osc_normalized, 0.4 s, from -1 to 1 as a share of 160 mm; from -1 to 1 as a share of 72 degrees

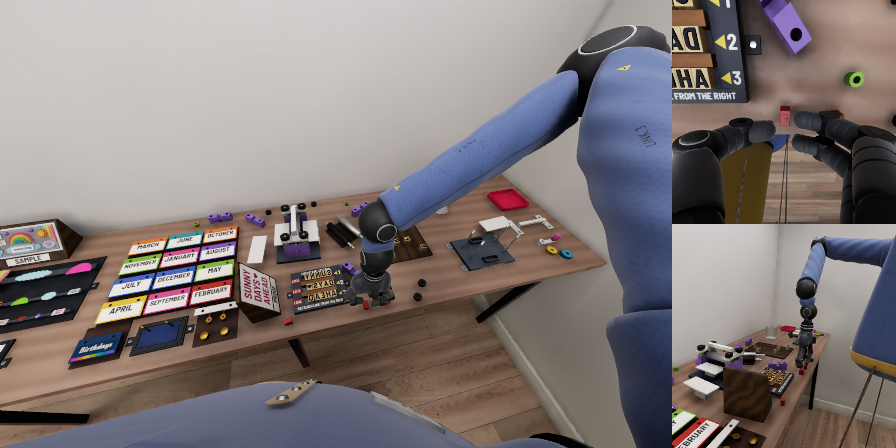R 446 -31 49, 0 0 -100, 32 -95 0, 19, tips 0 -21 159, 15 20 160, -15 20 160. Base. Camera 134 10 756, 66 12 -74, 18 -98 0

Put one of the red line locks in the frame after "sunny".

[-0.001, -0.006, -0.011, 0.001, 0.002, 0.014, 0.76, 0.000, 0.000, 0.000, 0.000, 0.000, 0.000, 0.000, 0.000, 0.000, 0.000, 0.000, 0.000]
